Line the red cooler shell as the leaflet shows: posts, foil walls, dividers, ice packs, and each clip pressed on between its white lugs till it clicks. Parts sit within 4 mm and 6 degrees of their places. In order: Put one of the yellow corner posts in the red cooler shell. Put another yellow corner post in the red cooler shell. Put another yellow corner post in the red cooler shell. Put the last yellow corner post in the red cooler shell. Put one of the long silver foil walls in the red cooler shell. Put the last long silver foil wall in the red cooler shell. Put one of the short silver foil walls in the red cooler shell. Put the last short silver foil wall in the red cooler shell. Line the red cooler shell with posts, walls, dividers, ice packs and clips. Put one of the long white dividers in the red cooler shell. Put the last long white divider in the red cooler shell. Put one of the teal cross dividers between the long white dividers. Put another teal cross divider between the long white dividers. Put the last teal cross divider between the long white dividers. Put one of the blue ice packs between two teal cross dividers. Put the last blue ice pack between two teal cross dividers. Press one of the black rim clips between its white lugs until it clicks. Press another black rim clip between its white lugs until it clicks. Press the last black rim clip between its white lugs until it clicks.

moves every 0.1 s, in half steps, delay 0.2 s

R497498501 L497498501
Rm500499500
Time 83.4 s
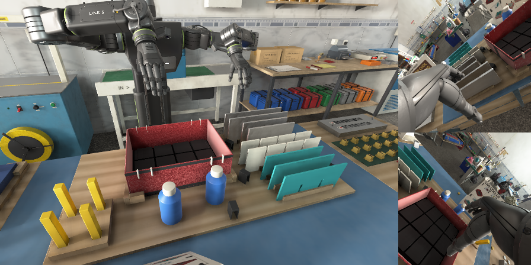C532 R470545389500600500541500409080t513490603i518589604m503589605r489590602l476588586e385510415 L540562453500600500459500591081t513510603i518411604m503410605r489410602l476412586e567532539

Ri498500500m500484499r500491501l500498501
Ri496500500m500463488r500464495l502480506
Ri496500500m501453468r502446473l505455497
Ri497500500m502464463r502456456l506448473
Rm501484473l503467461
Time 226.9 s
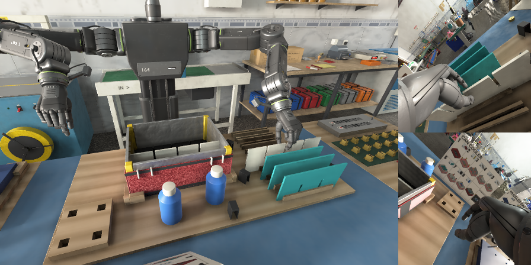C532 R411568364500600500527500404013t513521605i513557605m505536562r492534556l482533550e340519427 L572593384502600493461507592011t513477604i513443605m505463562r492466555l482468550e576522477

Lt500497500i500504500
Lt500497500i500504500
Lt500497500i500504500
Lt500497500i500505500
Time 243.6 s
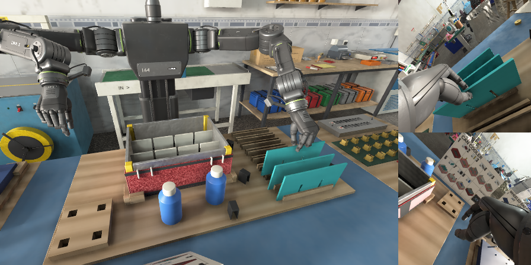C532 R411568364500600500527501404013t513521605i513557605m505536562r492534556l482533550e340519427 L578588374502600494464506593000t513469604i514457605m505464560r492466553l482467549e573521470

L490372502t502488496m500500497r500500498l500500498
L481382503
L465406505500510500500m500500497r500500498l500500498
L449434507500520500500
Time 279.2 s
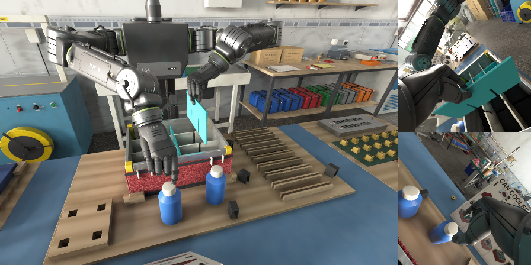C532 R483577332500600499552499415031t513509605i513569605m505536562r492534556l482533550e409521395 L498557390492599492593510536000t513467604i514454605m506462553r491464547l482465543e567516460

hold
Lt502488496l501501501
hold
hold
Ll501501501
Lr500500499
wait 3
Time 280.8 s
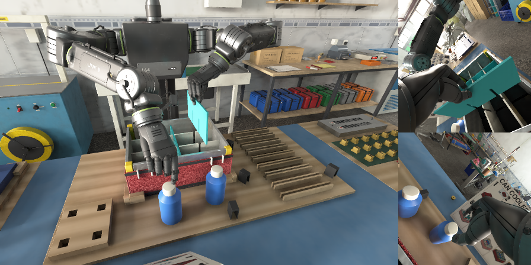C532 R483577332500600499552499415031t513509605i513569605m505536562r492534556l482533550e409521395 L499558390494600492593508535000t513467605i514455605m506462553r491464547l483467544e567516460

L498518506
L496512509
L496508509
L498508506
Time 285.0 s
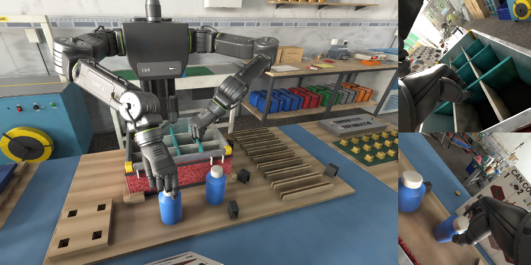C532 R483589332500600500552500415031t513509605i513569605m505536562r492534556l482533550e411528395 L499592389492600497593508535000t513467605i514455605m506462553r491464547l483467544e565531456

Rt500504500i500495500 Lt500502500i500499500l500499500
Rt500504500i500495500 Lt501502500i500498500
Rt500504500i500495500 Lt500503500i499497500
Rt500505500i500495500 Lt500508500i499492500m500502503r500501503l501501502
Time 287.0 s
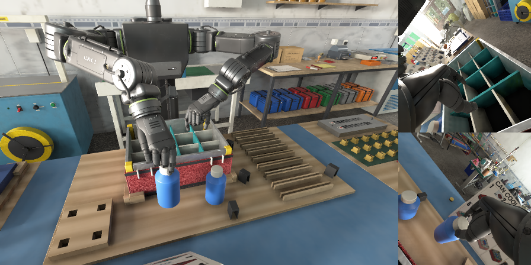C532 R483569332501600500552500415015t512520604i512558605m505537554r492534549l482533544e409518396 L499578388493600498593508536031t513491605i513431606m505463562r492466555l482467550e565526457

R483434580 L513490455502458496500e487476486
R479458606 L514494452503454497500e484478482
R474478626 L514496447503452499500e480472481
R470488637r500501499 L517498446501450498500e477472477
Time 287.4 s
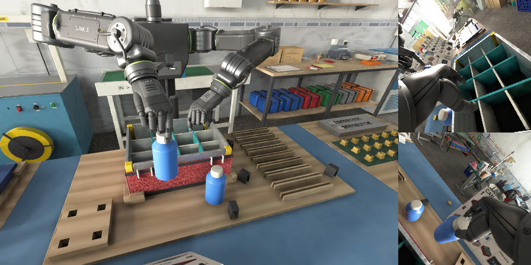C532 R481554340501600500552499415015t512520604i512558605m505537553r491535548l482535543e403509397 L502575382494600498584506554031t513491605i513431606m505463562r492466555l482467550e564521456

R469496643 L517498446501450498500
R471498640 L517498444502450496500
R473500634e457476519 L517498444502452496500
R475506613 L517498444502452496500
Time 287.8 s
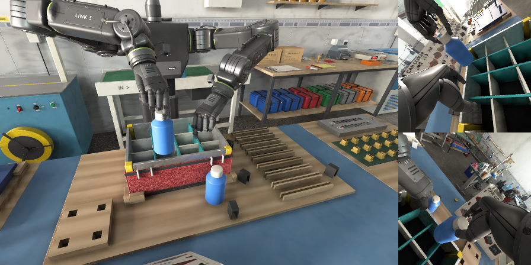C532 R476552362501600499552499415015t512520604i512558605m505537553r491535547l482535543e391502400 L505575373495600498566505575031t513491605i513431606m505463562r492466555l482467550e561516453

R481518590 L517498444502450496500
R487528562 L515500444502450496500e454474465
R491538535 L515500444502450496500e450478464
R495534517 L516500442502452496500e448482465
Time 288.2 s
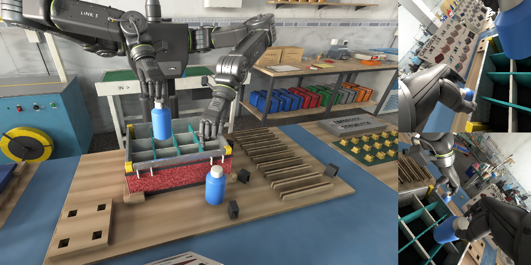C532 R473554379501600499552499415015t512520604i512558605m505537553r491535547l482535543e385499403 L508575363497600499543502590031t513491605i513431606m505463562r492466555l482467550e556512448

R499522508 L518500442502452496500
L516500448502454496500
L514504456499458497500
L509510469499466497500
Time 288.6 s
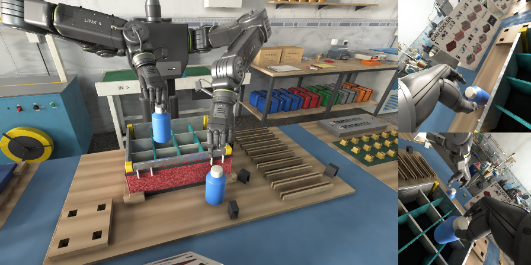C532 R472559382501600500552500415015t512520604i512558605m505537553r491535547l482535543e384501402 L511575353499600500517500598031t513491605i513431606m505463562r492466555l482467550e548509442

L507516479499478497500
L503516488501488498500
hold
hold
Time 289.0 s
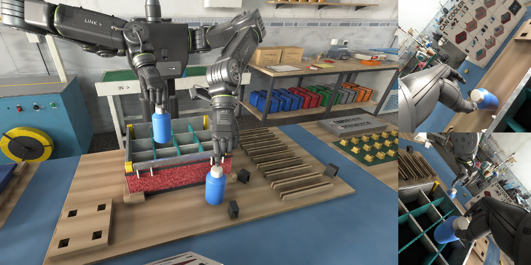C532 R472559382501600500552500415015t512520604i512558605m505537553r491535547l482535543e384501402 L513577348500600501499499600031t513491605i513431606m505463562r492466555l482467550e542510438

hold
hold
R499512502501500498500
R498530499503500497500
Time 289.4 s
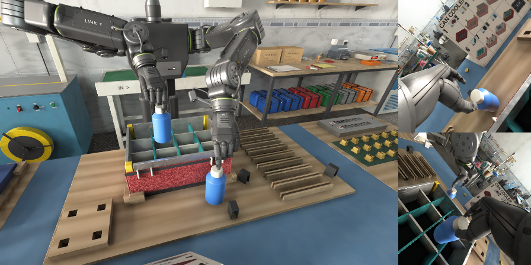C532 R472559382501600500552500415015t512520604i512558605m505537553r491535547l482535543e384501402 L513578347500600501498499600031t513491605i513431606m505463562r492466555l482467550e541511437

R498558499
R500578500e509540484
R499588502e512544483
R499584502e515544485
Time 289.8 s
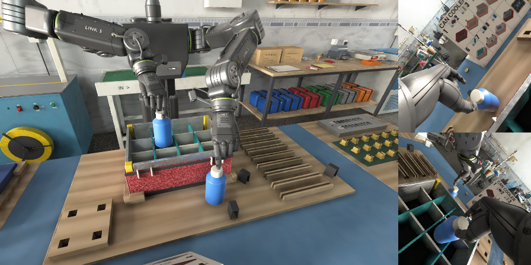C532 R472565382502600502552501415015t512520604i512558605m505537553r491535547l482535543e384504401 L513578347500600501498499600031t513491605i513431606m505463562r492466555l482467550e541511437

R498568504e512542488
R498550504e510532491
R498536504e505526493
R501526503e504514495
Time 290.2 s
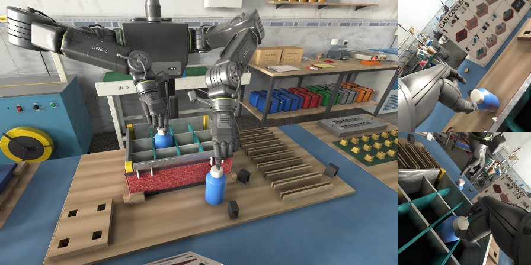C532 R472579382502600502552501415015t512520604i512558605m505537553r491535547l482535543e386510398 L513578347500600501498499600031t513491605i513431606m505463562r492466555l482467550e541510437

R501514503
R501506503
hold
hold
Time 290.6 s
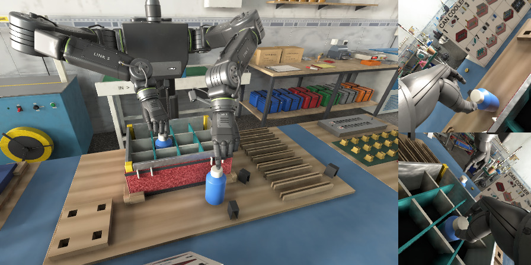C532 R472583382502600502552501415015t512520604i512558605m505537553r491535547l482535543e387513398 L513578347500600501498499600031t513491605i513431606m505463562r492466555l482467550e541510437

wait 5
L502512505497498501500
L504526506
R501498503t501521494r500501500 L504542506e508538497
L503548503e503542493
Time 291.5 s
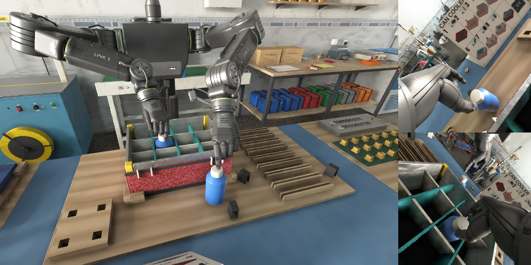C532 R472583382502600502552501415015t512520604i512558605m505537553r491535547l482535543e387514398 L513578347500600501498499600031t513491605i513431606m505463562r492466555l482467550e541511437

L503548503
L501538503
L498524504
hold
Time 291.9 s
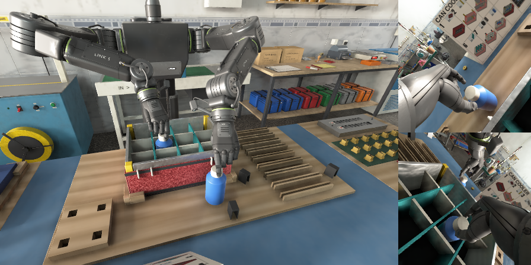C532 R472583382502600502552501415015t512520605i512558605m505537553r491536547l482535543e387514398 L513584348500600500497500600031t513491605i513431606m505463562r492466555l482467550e542516436

hold
hold
hold
hold
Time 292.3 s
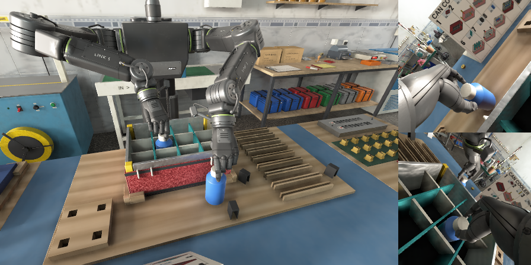C532 R472584382502600502552501415015t512520605i512558605m505537553r491536547l482535543e387514398 L514589348500600500497500600031t513491605i513431606m505463562r492466555l482467550e542518436

hold
L501498503
hold
hold
L500498504
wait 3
Rt501511497i502489497 Lt500496500i500504500
Rt500500499i500499500
Rt500499500i500501500 Lt500496500i500504500
Rt500499500i500502500 Lt500496500i500505500
Rt500499500i500502500 Lt500496500i500506500
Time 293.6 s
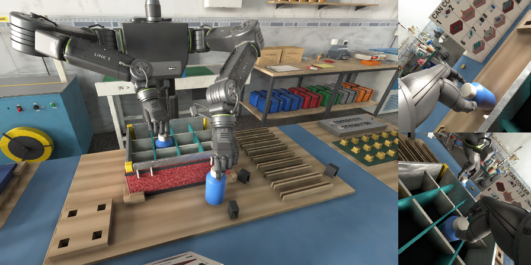C532 R472584382502600502552501415016t512519604i512558605m505537553r491536547l482535543e387514398 L514589348500600500497500600028t513489605i513433606m505463562r492466555l482467550e542517436

Rt500498500i500502500 Lt500496500i500507500
Rt501492500i500507500m500499503r500498502l500500502 Lt500495500i500507500
Rt501491500i500509500m500500505r500498503l500499503 Lt500495500i500502500
Rt501493500m500500505r500498506l500499505 Lt500495499i500500499
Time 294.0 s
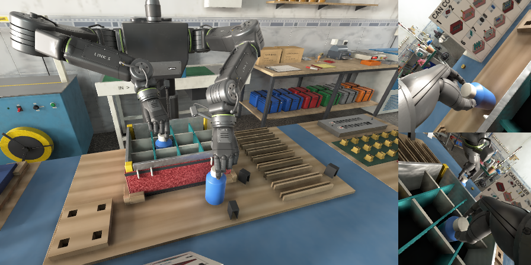C532 R472583382502600502552501415019t511517604i512561605m505537553r491536547l482535543e387513398 L514589348500600500497500600021t513484605i513439606m505464562r492466555l482467550e542517436

Rt501497500m500500505 Li501508498
Rm500500504 Lt501489497i502518495m500500498r500500498l501500498
Rm500500503r500500502l500500501 Lt501482495i503525493m500500497
R499490502i501500500m500500502r500500502l500500501 L498488504t501479494i503523492r500500497
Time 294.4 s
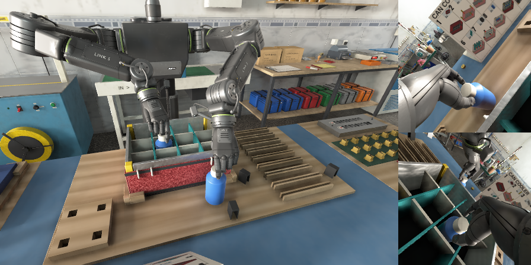C532 R472583382502600502552501415032t512509604i512570605m505537559r492534552l482534547e387513398 L514589348500600500497500600016t513481605i513440606m505463562r492466555l482467550e542518436

R499472502 L498472504i503521493m500500497l501500498
R489454500 L501446503t502478494r500500498
R475440498500502500500l501499501 L500420504m500500497r500500498l500500498
R449442491498506499500 L500394504r500500498l500500498e503454512
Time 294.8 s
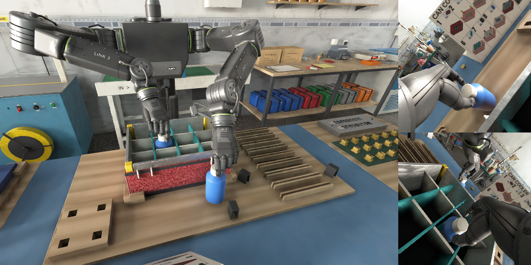C532 R472582381502600502552501415032t513508604i513570605m505537562r492534555l481534549e387513398 L514588348500600500497500600015t513482605i513444605m505464559r492466553l482467548e542517436

R420456483498510499500 L498376504e500444515
R394472474500514500500 L494372508m501500498r500500498l500500498
R374482468499516502500e395500547 L488380519
R364486466499518502500e391508556 L477402538
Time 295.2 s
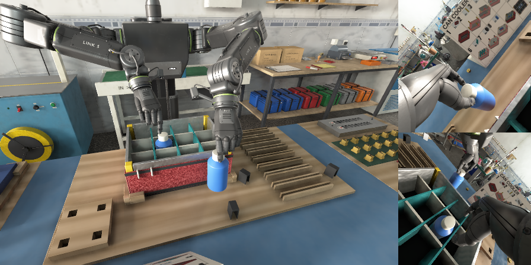C532 R466573380502600501550500413032t513508604i513570605m505537562r492534555l482533550e379509401 L514573348500600500497500600015t513482605i513444605m505464556r492466551l482467545e543510438

R361486464499518502500e394512564 L469426558m500499498r500499498l500499499
R360488466499518502500 L455450581
R360488466498518504500 L446472601
R366490467498516504500 L438486615e517452542
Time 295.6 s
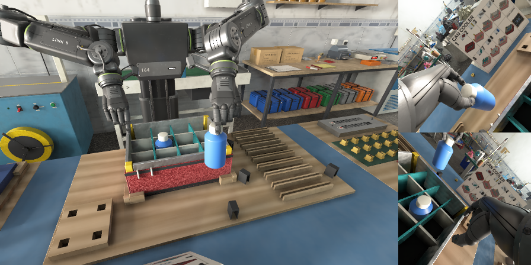C532 R447571374502600501543500410032t513508604i513570605m505537562r492534555l482533550e361510409 L512557351500600499497501600015t513482605i513444605m506463554r492466549l482467544e545500443

R374490468498516504500 L435494622e511454540
R394490474499514502500 L436498618r499499499l500499499e508458536
R419494481499510502500 L442500610e503466528
R448494489499506502500 L451508594
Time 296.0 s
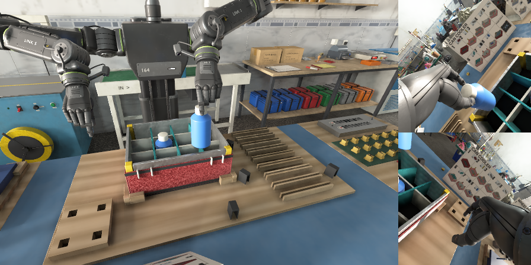C532 R425569368501600500534500406032t513508604i513570605m505537562r492534555l482533550e345515421 L502553366500600499497501600016t513482605i513444605m506463553r492465548l482466543e548492450

L462520573
L475530548
L486536527
L494532513
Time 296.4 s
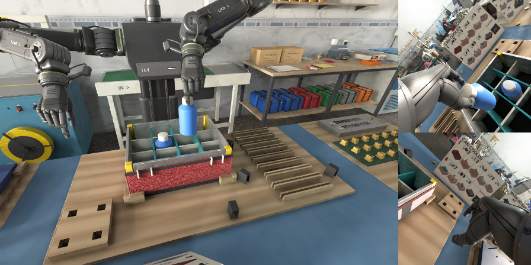C532 R411568365501600500529500404032t513508604i513570605m505537562r492534555l482533550e340518427 L492554384500600499497501600016t513482605i513444605m506463553r491465547l482465542e548487454

hold
hold
hold
hold
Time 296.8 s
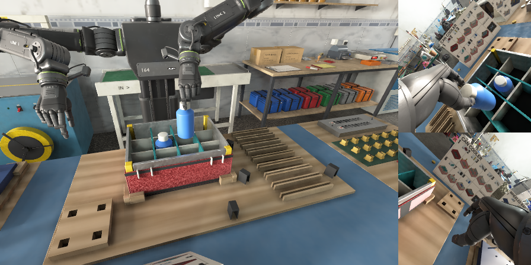C532 R411568364500600500528500404032t513508604i513570605m505537562r492534555l482533550e340518427 L490559387500600500497500600016t513482605i513444605m506463553r491465547l482465542e548489453

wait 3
L503498503
hold
R503498503
hold
hold
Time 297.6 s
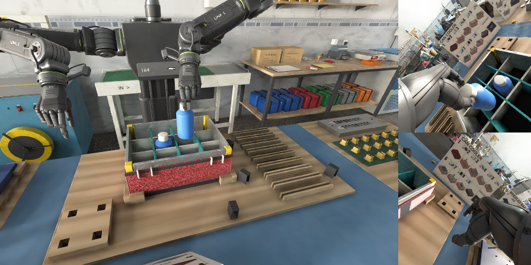C532 R411568364500600500528500404032t513508604i513570605m505537562r492534555l482533550e340518427 L490559387500600500497500600016t513482605i513444605m506463553r491465547l482465542e548489453

hold
L502514501502500501500
L501532498504500502500
L501560498e495530476
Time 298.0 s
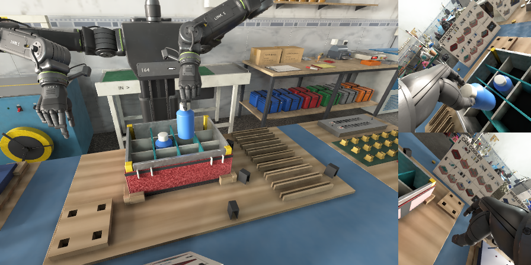C532 R411568364500600500528500404032t513508604i513570605m505537562r492534555l482533550e340518427 L490559387500600500497500600016t513482605i513444605m506463553r491465547l482465542e548489453

L501580498e496540470
L502588501e494546467
L501586503e496550468
L500570504e498542475
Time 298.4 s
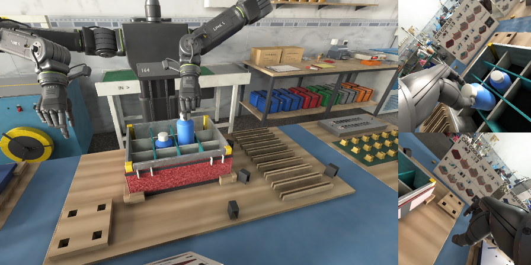C532 R411568364500600500528500404032t513508604i513570605m505537562r492534555l482533550e340518427 L490570387499600502497498600016t513482605i513444605m506463553r491465547l482465542e548493449

L500552504e497534481
L503536503e498524488
L501526503e499518491
L501514503e501514494
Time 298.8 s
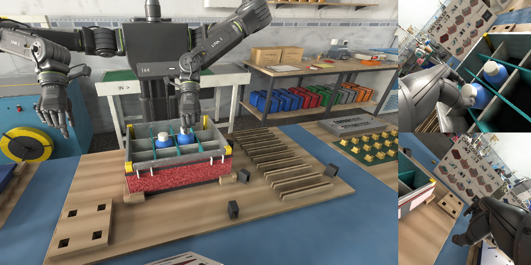C532 R411568364500600500528500404032t513508604i513570605m505537562r492534555l482533550e340518427 L490581387499600502497498600016t513482605i513444605m506463553r491465547l482465542e547500445

Le500508496
hold
hold
hold
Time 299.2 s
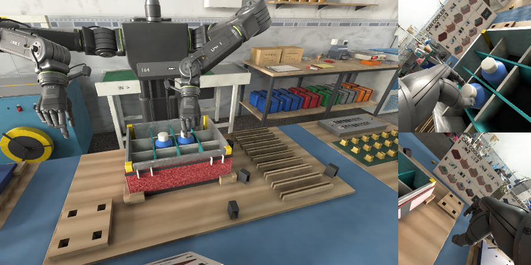C532 R411568364500600500528500404032t513508604i513570605m505537562r492534555l482533550e340518427 L490584387499600501497499600016t513482605i513444605m506463553r491465547l482465542e547503444

L501500503t501488497i501511497
Lt501500500i500501500
Lt500501500i500499500
Lt500501500i500498500
Lt500502500i500498500
Lt500503500i500498500
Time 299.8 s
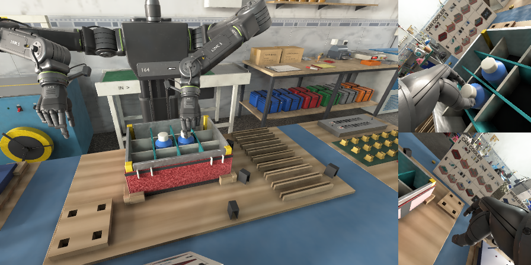C532 R411568364500600500528500404032t513508604i513570605m505537562r492534555l482533550e340517427 L490584387499600501497499600019t513484605i512442606m506463553r491465547l482465542e547503444

Lt500507500i500491500m500501503r500500502l500501503
Lt500507500i500490500m500500505r500501503
Lt500505500m500500505r500501506l501502505
Lt500502500m500500505l500501502
Lm500500504l501502503
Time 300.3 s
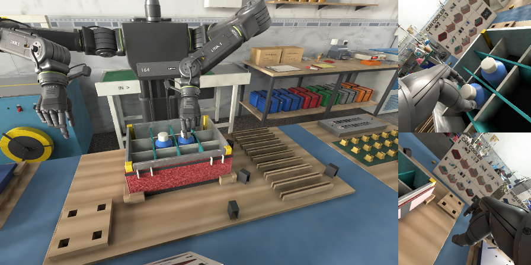C532 R411568364500600500528500404032t513508604i513570605m505537562r492534555l482533550e340517427 L490584387499600501497498600028t512489605i512434606m506463555r491465549l481466544e547503444

Lm500500504r500500502l501501502
hold
Lr500500502
Ll500500501
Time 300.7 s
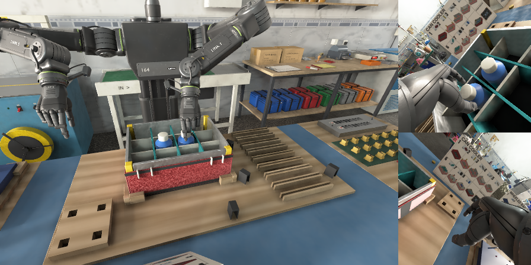C532 R411568364500600500528500404032t513508604i513570605m505537562r492534555l482533550e340517427 L490584387499600501497498600032t512491605i512430606m506463562r491466554l482468549e547503444

hold
L503488503
L503472503l500499501
L508456506499502502500e507470520
L517446512499506502500
L533450519500514500500
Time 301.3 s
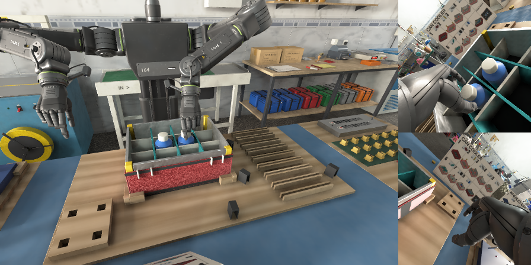C532 R411568364500600500528500404032t513508604i513570605m505537562r492534555l482533550e340517427 L490582387499600501497498600032t512491605i512430606m506463562r491466555l482468550e548502444

R501498503 L551462528500526500500
L569480536498536499500e581518574
L585492545498544499500e600542593
L596498550498548499500e603562605
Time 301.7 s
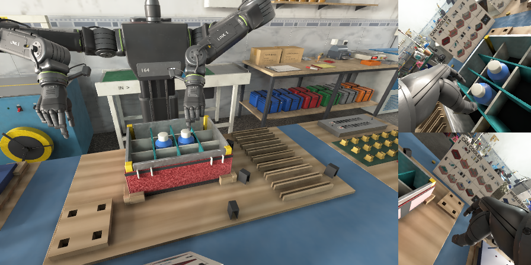C532 R411568364501600500528500404032t513508604i513570605m505537562r492534555l482533550e340518427 L495575389499600501504499600032t512491605i512430606m506463562r491466555l482467550e552497451

L601502554500550500500e593564614
L601504554500550500500e578564614
L599504553498550499500e561560611
L592510548498548499500e548556601
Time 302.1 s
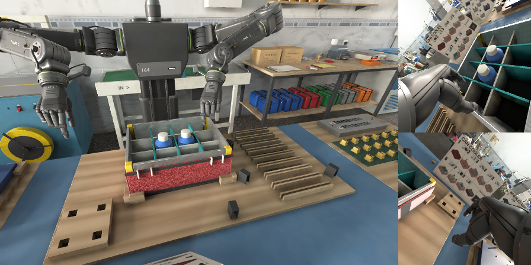C532 R411568364500600500528500404032t513508604i513570605m505537562r492534555l482533550e340518427 L509574397499600501529499596032t512491605i512430606m506463562r491466555l482467550e568505468

L581516544497548501500
L568532535500538500500
L551552528500526500500
L535562519
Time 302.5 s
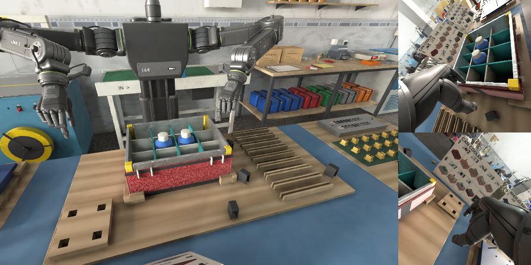C532 R411568365500600500528500404032t513508604i513570605m505537562r492534555l482533550e340518427 L524575405500600500554501584032t512491605i512430606m506463562r491466555l482467550e577514485

L519560512
L508544506
hold
hold
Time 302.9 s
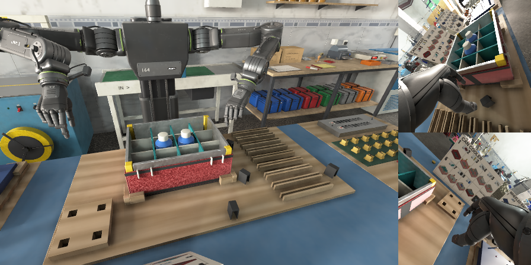C532 R412568364500600500528500404032t513508604i513570605m505537562r492534555l482533550e340518427 L531584408499600500563501577032t512491605i512430606m506463562r491466555l482467550e579520489

L499502502
hold
hold
hold
hold
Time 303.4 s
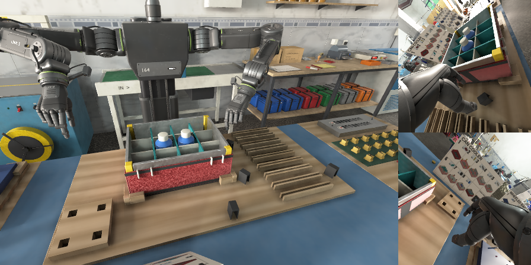C532 R412568364500600500528500404032t513508604i513570605m505537562r492534555l482533550e340518427 L532588408499600500563500577032t512491605i512430606m506463562r491466555l482467550e579521489

L497498501
hold
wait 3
L498514504
L498532504
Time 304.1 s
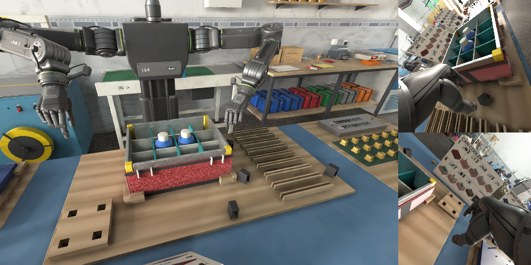C532 R412568364500600500528500404032t513508604i513570605m505537562r492534555l482533550e340518427 L531587408499600500563500577032t512491605i512430606m506463562r491466555l482467550e579521489

L498554504
L498568504
L498574504
L498570504501500498500
